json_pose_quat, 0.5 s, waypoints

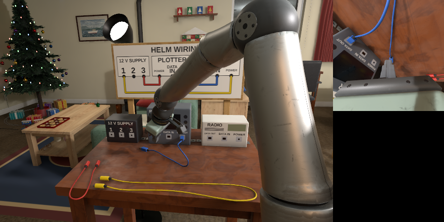R 367 -466 79, 28 -45 -84, 44 84 -31, 0. Base. Camera 202 273 425, 15 -94 -30, -99 -15 -3
{"arm": {"position": [0.367, -0.466, 0.079], "rotation": [0.191, 0.192, 0.941, -0.203], "gripper": 0.000}, "base": [0.000, 0.000, 0.000]}

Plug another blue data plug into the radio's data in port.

{"arm": {"position": [0.386, -0.481, 0.077], "rotation": [0.204, 0.197, 0.949, -0.135], "gripper": 0.025}}
